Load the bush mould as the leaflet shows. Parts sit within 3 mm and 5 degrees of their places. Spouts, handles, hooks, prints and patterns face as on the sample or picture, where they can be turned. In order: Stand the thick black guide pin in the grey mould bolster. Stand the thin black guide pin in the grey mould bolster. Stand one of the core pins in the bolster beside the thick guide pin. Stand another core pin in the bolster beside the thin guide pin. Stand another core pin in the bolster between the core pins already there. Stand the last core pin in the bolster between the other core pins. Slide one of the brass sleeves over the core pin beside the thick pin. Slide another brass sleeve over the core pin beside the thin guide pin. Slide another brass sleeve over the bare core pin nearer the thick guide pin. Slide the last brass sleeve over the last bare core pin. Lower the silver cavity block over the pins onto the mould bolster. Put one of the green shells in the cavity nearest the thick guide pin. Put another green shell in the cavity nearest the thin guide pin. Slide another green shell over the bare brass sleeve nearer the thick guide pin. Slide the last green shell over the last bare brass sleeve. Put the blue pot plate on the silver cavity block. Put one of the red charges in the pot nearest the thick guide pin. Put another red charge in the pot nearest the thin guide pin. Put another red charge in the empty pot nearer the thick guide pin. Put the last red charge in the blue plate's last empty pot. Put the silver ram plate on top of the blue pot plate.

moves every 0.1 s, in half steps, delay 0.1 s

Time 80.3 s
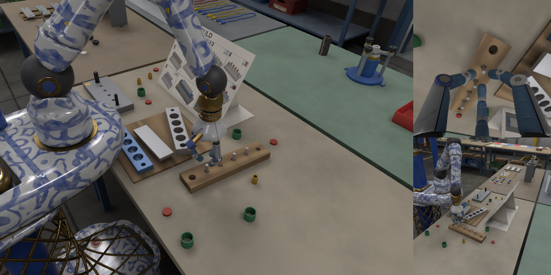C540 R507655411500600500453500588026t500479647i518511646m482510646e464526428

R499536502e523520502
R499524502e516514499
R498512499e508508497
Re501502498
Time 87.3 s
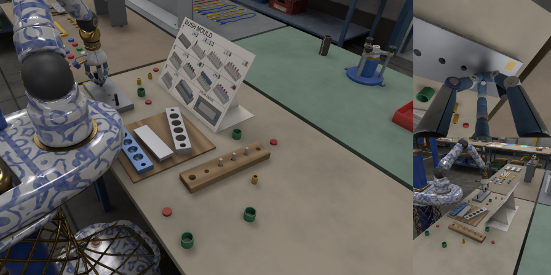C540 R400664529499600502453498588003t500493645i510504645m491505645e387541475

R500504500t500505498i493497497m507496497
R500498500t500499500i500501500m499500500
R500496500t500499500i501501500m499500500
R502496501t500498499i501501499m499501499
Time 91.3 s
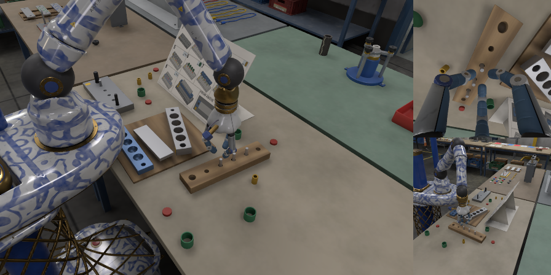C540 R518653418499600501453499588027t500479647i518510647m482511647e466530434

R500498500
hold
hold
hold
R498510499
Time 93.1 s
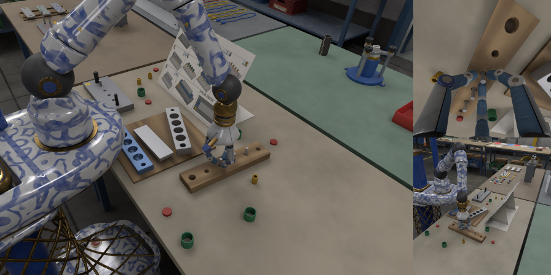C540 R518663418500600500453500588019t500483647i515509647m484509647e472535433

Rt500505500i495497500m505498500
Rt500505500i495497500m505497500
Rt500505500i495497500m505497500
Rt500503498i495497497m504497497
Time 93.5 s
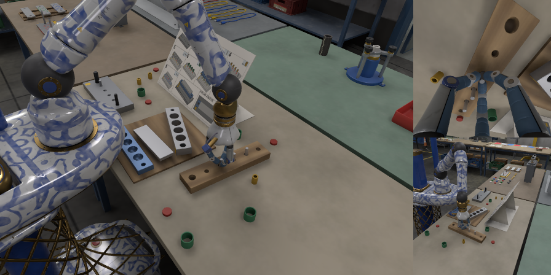C540 R518663418500600500453500588008t500488647i510506647m489506647e472535433

Rt500508495i488493492m512493492
Rt500514491i481489486m519489486
Rt500516491i480489486m520489486
R500496500
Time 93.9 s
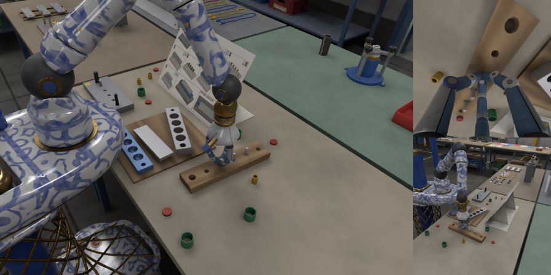C540 R518663418500600500453500588004t500490646i508505646m491505646e472535433

R500486500
R498472499
R494456504
R489448510
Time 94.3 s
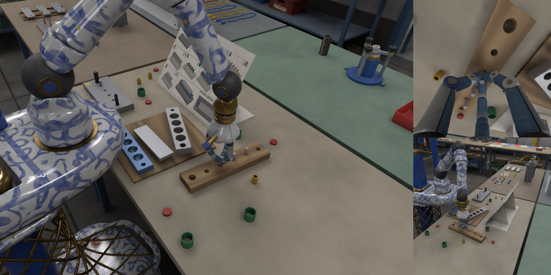C540 R518661418500600500453500588004t500490646i508505646m491506646e470533433

R469460527499504502500e456470521
R448478544499510502500e452474530
R434488559500512500500e446472529
R423492567500514500500
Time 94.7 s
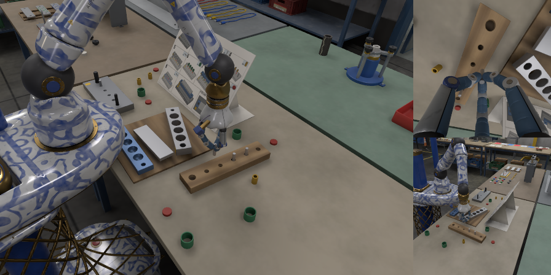C540 R511652424500600500456500590004t500490646i508505646m491506646e460526437

R418492569500516500500
R418492569499514502500
R421492568501514503500
R420494570502514501500
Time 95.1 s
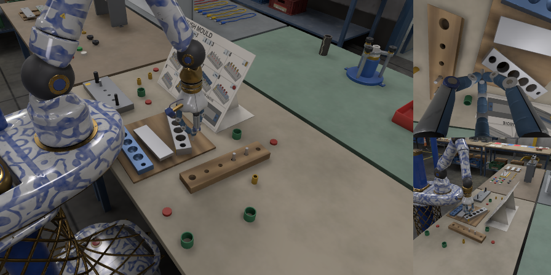C540 R495650437501600500465501594004t500490646i508505646m491506646e446520443

R420494570502514501500e437486521
R418492569501514503500
R417492571501516503500
R420492570501516503500
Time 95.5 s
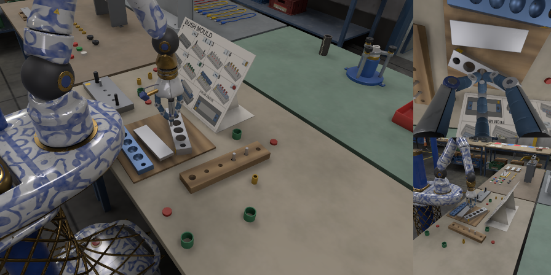C540 R475649454500600500477501597004t500490646i508505646m491506646e432517446

R420492570501514503500
R419492572502514501500
R418492569502514501500e440500509
R418490569501514503500
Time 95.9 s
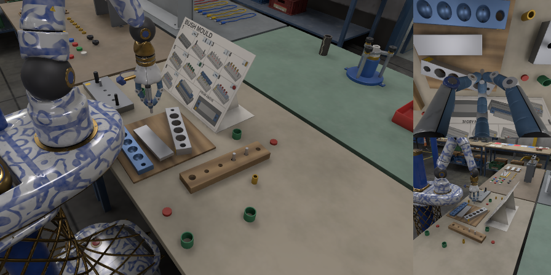C540 R457647470500600499489501599004t500490646i508505646m491506646e419515448

R418490569501514503500
R418492569502516501500
R418492569502516501500
R418494569501514503500
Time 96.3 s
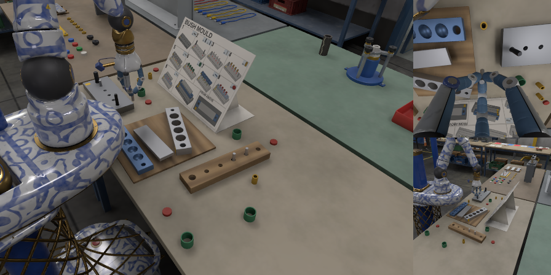C540 R442645483500600499498501600004t500490646i508505646m491506646e406516450

R423500567501512503500e448520520
R432510558502512501500
R448532544500510500500
R468548529499508502500
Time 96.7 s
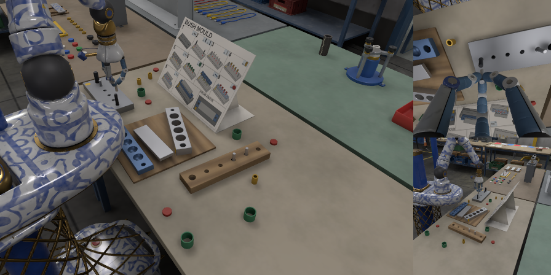C540 R422646499501600499510501599004t500490646i508505646m491506646e395521454

R486546515
R496532505502502501500
R500516500m519488487
R501504498502500501500
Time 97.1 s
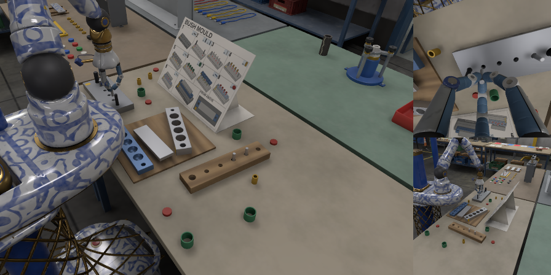C540 R418655504500600499514501599004t500490646i508505646m491506646e392527462

hold
hold
R500510504498500499500t500517490i478487484m522486484
R498520508494500499500t500519488i476486481m524485481
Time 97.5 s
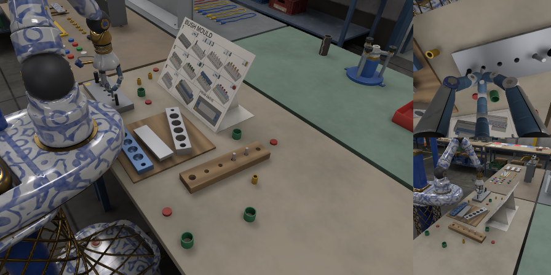C540 R418655503500600499515501599004t500490646i508505646m491505646e392527463

R499524506
R500524500
R501522498i476486481
R500524500
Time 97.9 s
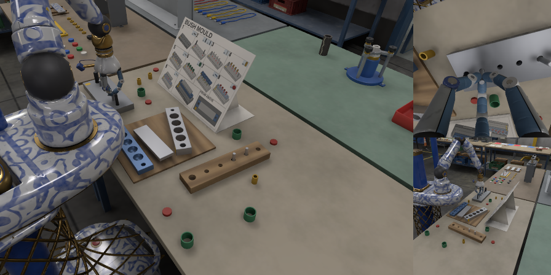C540 R418660504500600497515503599003t500490646i508504646m491505646e392531467

R500526500
R500524500
R501516498
hold
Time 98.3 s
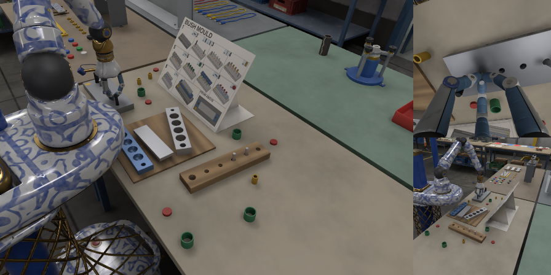C540 R417664504500600497515503599003t500490646i507504646m491505645e393533470

hold
R500504500t500510495i487493492m513493492
R500498500t500501500i499500500m501500500
R502498501t500499500i501500500m499500500
R503496499t500499500i501501500m499500500
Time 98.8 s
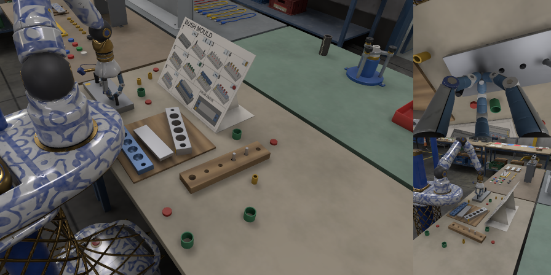C540 R417664504500600497515503599005t500489646i508505646m490505646e392533469

R501484498t500498499i501501499m499501499
R501470498t500498499i501501499m498501499
R501452498t500491500i508505500m493504500e487476472
R507444495t500493501i509505501
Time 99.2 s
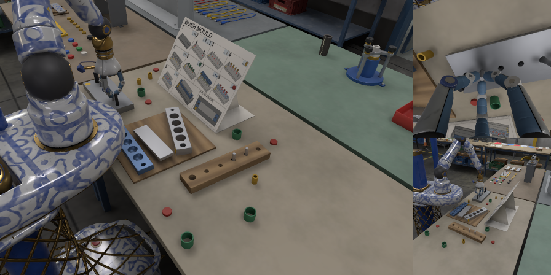C540 R418660504500600497515503599010t500487646i510506646m488506645e392531467

R524456483498496499500t500495501i507504501m495503501
R546476469498494499500t500498500
R566490454501490498500t500499500
R581498443501486498500
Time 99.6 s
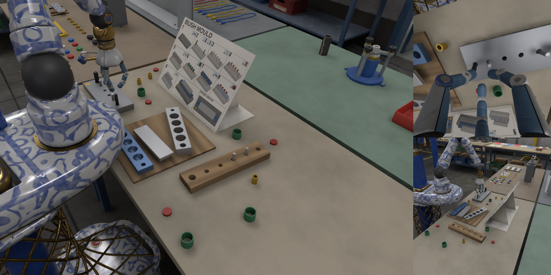C540 R423651500501600496512504599025t500479646i518511647m482510646e394525461

R587500440500486500500m499501500
R588500438500486500500e556488489
R586500437501486498500
R586500437501486498500
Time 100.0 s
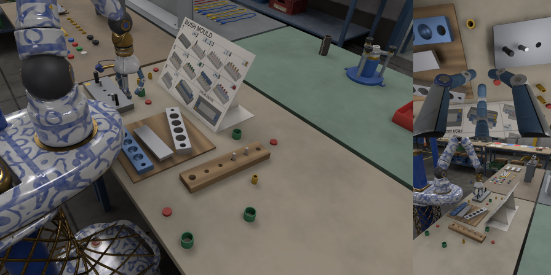C540 R441651487500600498501502600027t500479646i519511647m481510646e408520458

R588500438498484499500
R588500436498484499500
R588498438501486498500
R588498438501486498500e556502489
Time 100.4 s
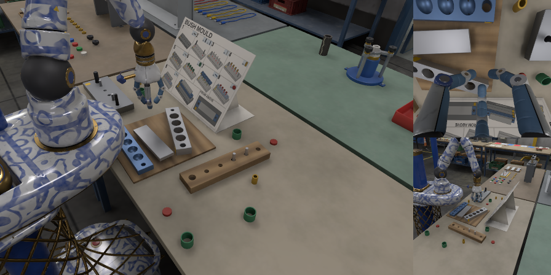C540 R461651473500600498489502599027t500479646i519511647m481511646e422519454

R588500438498484499500e555508491
R588500438498484499500e558510486
R588500438501486498500e559510484
R586500437501486498500
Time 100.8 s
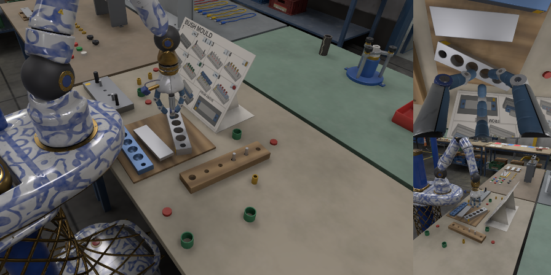C540 R477651461500600499479501598027t500479646i519511647m481511646e436520451

R586500437498486499500
R586500437498486499500
R585498439500484500500
R585498439501484498500
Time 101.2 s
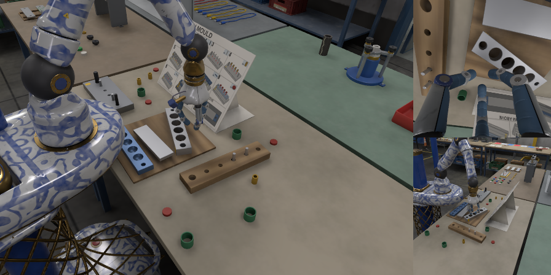C540 R499651446500600500467500594027t500479646i519511647m481511646e449523446

R586500437501486498500e555526478
R585500439500486500500
R574500447498488499500
R561504456499492497500
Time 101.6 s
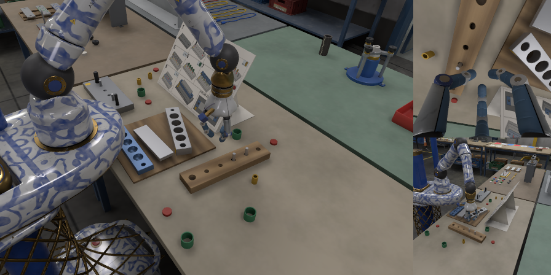C540 R518651432499600500456499590027t500479646i519511647m481511646e463529440

R542510469
R524514483501498498500
R510510494
hold
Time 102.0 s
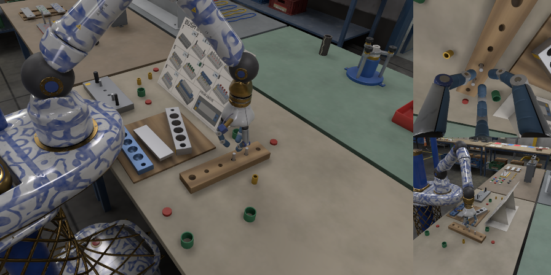C540 R528653425500600500452499588027t500479646i519511647m481511646e470534436

hold
R499510502
R500522500
R500532500
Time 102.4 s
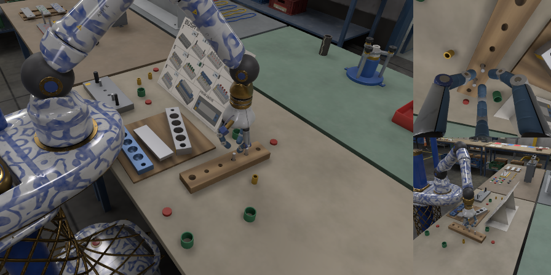C540 R528654424500600501452500588027t500479646i519511647m481511646e471535436

R498538499
R498534499498500499500
R500524500
R500514500500500500500
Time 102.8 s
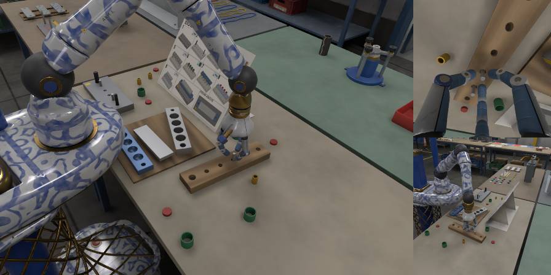C540 R528662424500600500452500588027t500479646i519511647m481511646e474539436

R500504500
hold
hold
Rt500502500i497498500m502499500
Rt500505500i495497500m504498500
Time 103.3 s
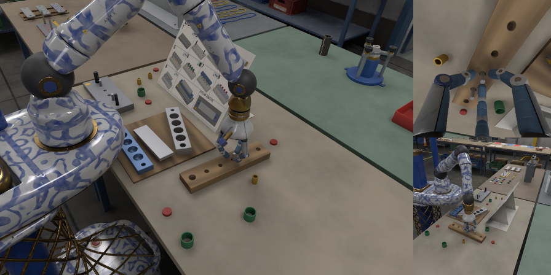C540 R528663424500600500452500588027t500479646i519511647m481511646e475540436

hold
Rt500505500i495497500m504498500
Rt500505500i495497500m504498500
Rt500505500i495497500m504498500
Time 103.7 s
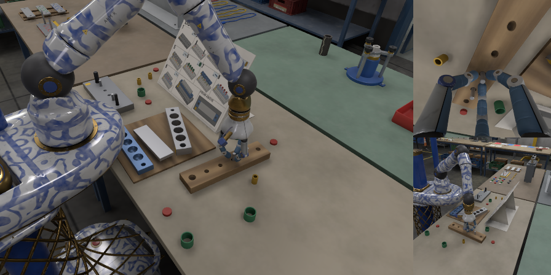C540 R528663424500600500452500588017t500484646i514508647m485509646e475540436

Rt500505500i495497499m504498500
Rt500505500i495497499m504498500
Rt500501500i499499500m501500500
Rt500505497i492495495m508495495
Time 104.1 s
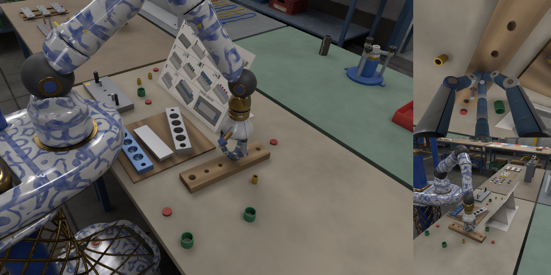C540 R528663424500600500452500588007t500489647i509505647m488507647e475540436

Rt500511493i484491489m515491490
Rt500515490i479488485m520488486
R500498500t500515491i481489486m519489487
R500486500t500514492i481490487
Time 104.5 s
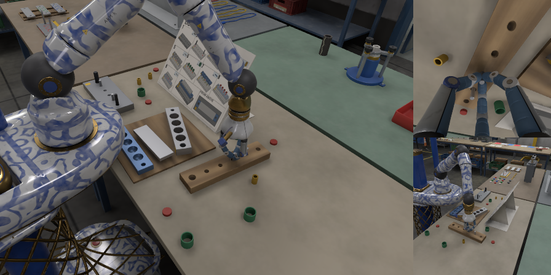C540 R528663424500600500452500588004t500491646i508504646m490506646e475540436

R500470500e484486506
R494456504e474476508
R486448511e468468507
R467462526
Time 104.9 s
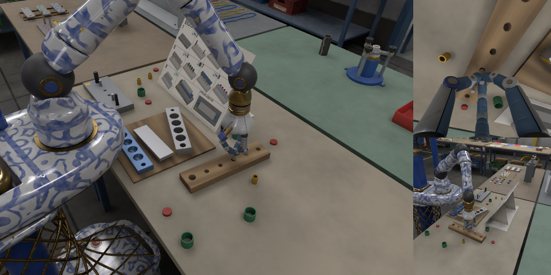C540 R528657425500600500452500588004t500491645i507504646m490506646e472536437

R444484542
R428496558
R418498565
R414498567
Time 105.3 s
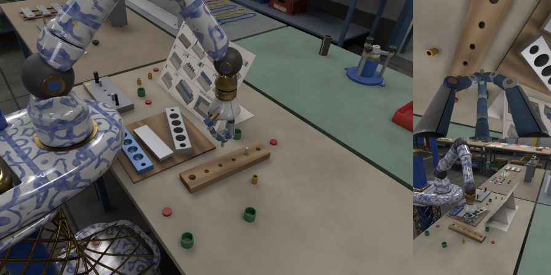C540 R519652432501600500452500588004t500491645i507504646m490506646e462529441

R414498567e444478529
R414498567e442480528
R414498567e445482522
R414498567e446484520
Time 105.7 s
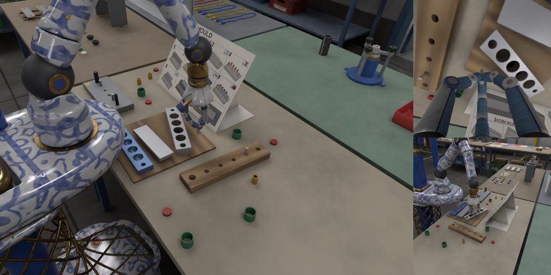C540 R497652449501600500452501588004t500491645i507504646m490506646e449523446

R414500567e446488520
R416500568e445490518
R413498569501500503500e445492518
R414496567e446494516
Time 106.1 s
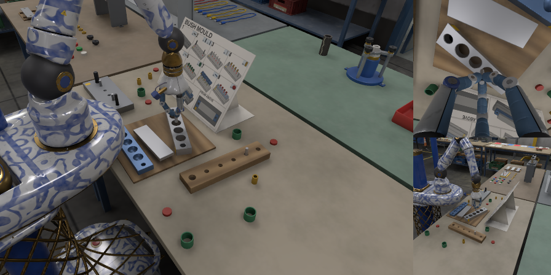C540 R481652462501600499452501588004t500491645i507504646m490506646e436520451

R414498567e446496516
R414500567e446500516
R414498567e446502516
R414498567e447504514
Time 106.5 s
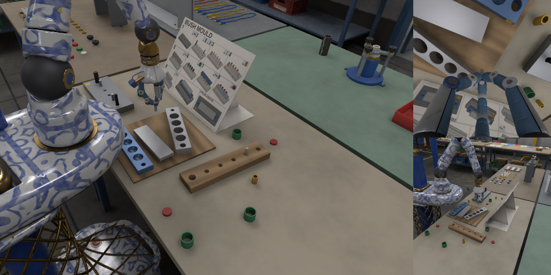C540 R459651479501600499452501588004t500491645i507504646m490506646e423519455

R414498567e448506515
R414498567e448508515
R412498567e448510515
R412500567e448514515
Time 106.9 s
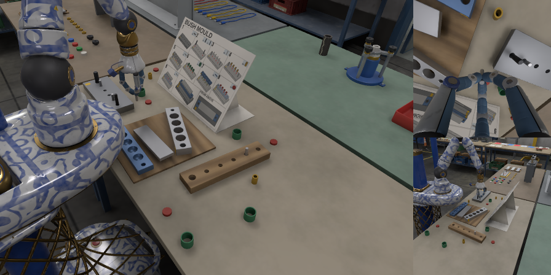C540 R440651494501600499452501588004t500491645i507504646m490506646e411521459

R414500567503500504500e450518516
R415502566
R415504566
R425508559i481491488m519488487
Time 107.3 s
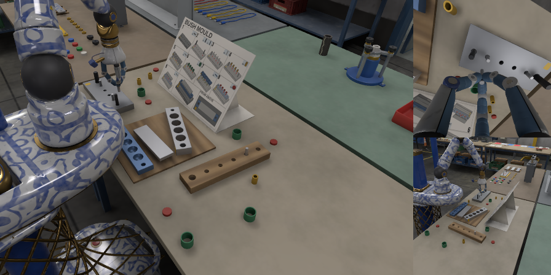C540 R421651509500600499453501588004t500491645i507504646m490506646e399525463

R438510550
R458512533
R476516517
R490510506
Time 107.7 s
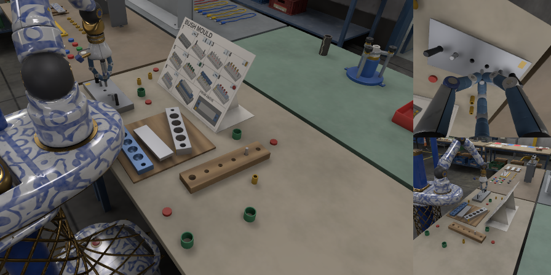C540 R407654520500600499453501588004t500491645i507504646m489506646e391531467

R499502502
hold
hold
hold
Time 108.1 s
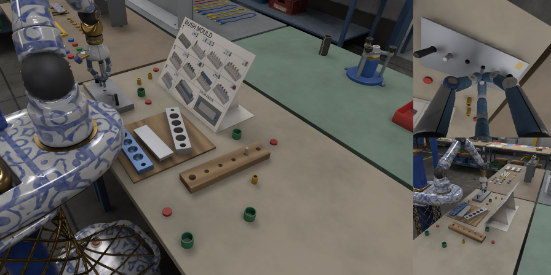C540 R406655521500600500453500588004t500491645i507504646m489506646e391532468

hold
R497510501501500498500t500517490i477488483m523486483
R495520502t500518489i476488482m524485481
R495524502499500497500m525485481
R500524500
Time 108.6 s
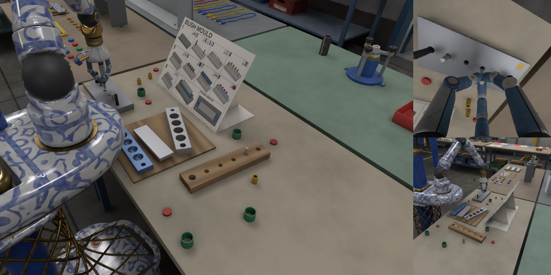C540 R406657521501600500453500588003t500491645i507504646m489506646e390533469

R500524500
R500524500
R500526500
R500524500
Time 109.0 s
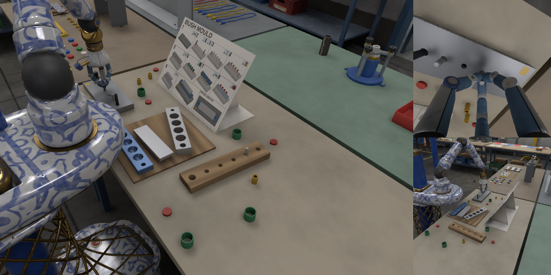C540 R405662521502600500452501588003t500491645i507504645m489506646e390536472

R500516500e497510507
Re496508505
Rt500518489i476486482m524486483
hold
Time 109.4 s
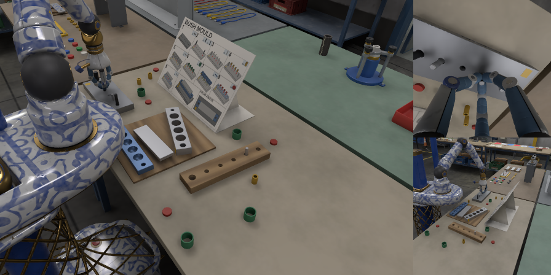C540 R405664521502600500453501588003t500491645i507504645m490506645e389537473

Rt500514492i481490487m519489488
R502504501t500505498i493497497m507496497
R502498501t500499500i500501500m499500500
R502498501t500499500i501501500
R500496500t500499499i501501499m499501499
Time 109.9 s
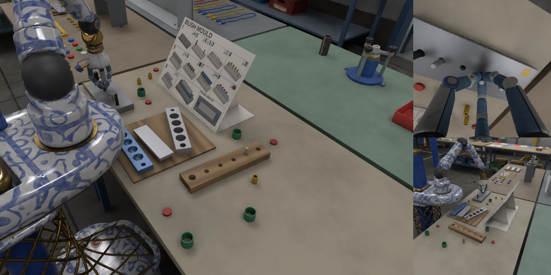C540 R405664521501600500453501588007t500489646i509504646m488506646e389537472

R501482498t500498499i501501499m499501499
R504468497t500494500i506504500m495503500
R512458493t500491501i510506501m493504501
R524454483500502500500i508505501m495503501
